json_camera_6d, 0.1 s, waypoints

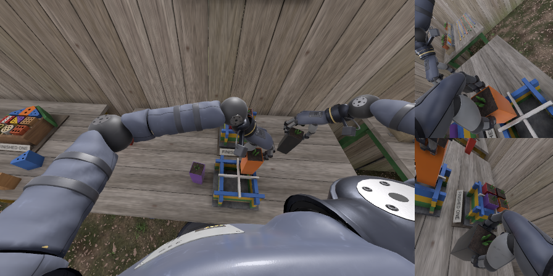R 386 -17 611, 0 58 82, -86 -42 30, 51, tips 15 12 125, 24 77 125, 7 78 125, -10 42 56, -22 42 51. L 170 63 502, 0 57 82, -100 -7 5, 51, tips 15 -13 124, 24 -79 125, 6 -79 125, -10 -43 56, -22 -42 51. Base. Camera 701, 0 -58 -82
{"right": {"position": [0.386, -0.017, 0.611], "rotation": [-0.516, 0.698, -0.496, -0.857, -0.421, 0.298], "gripper": 0.051, "thumb": [0.015, 0.012, 0.125], "index": [0.024, 0.077, 0.125], "middle": [0.007, 0.078, 0.125], "ring": [-0.010, 0.042, 0.056], "little": [-0.022, 0.042, 0.051]}, "left": {"position": [0.170, 0.063, 0.502], "rotation": [-0.085, 0.816, -0.572, -0.996, -0.067, 0.053], "gripper": 0.051, "thumb": [0.015, -0.013, 0.124], "index": [0.024, -0.079, 0.125], "middle": [0.006, -0.079, 0.125], "ring": [-0.010, -0.043, 0.056], "little": [-0.022, -0.042, 0.051]}, "base": [0.000, 0.000, 0.000]}

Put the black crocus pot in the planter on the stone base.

{"right": {"position": [0.387, -0.018, 0.611], "rotation": [-0.519, 0.699, -0.492, -0.855, -0.424, 0.300], "gripper": 0.037, "thumb": [0.016, 0.030, 0.122], "index": [0.023, 0.068, 0.124], "middle": [0.006, 0.068, 0.123], "ring": [-0.011, 0.042, 0.057], "little": [-0.022, 0.042, 0.051]}, "left": {"position": [0.171, 0.082, 0.527], "rotation": [-0.075, 0.811, -0.580, -0.997, -0.062, 0.041], "gripper": 0.037, "thumb": [0.016, -0.031, 0.122], "index": [0.022, -0.070, 0.124], "middle": [0.006, -0.070, 0.123], "ring": [-0.010, -0.043, 0.056], "little": [-0.021, -0.040, 0.052]}, "base": [0.000, 0.000, -0.001]}
